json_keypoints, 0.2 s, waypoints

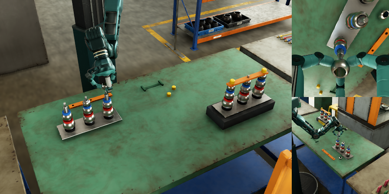R 348 -400 999, 0 0 -100, -88 47 0, 29, tips 0 -23 135, 20 11 135, -20 11 135. Base. Camera 1148 -1167 1806, -47 63 -62, 80 60 0
{"arm": {"points": [348.0, -400.8, 1118.6, 370.0, -411.7, 998.6, 326.4, -388.8, 998.6], "thumb": [0.0, -23.2, 135.3], "index": [19.9, 11.5, 135.4], "middle": [-19.7, 11.4, 135.2]}, "base": [0.0, 0.0, 0.000]}

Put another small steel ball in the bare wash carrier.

{"arm": {"points": [348.2, -399.0, 1118.3, 363.7, -407.8, 998.4, 333.0, -391.7, 998.3], "thumb": [0.0, -18.0, 132.8], "index": [13.2, 7.7, 131.6], "middle": [-12.7, 7.4, 131.6]}, "base": [-0.1, 0.0, 0.000]}
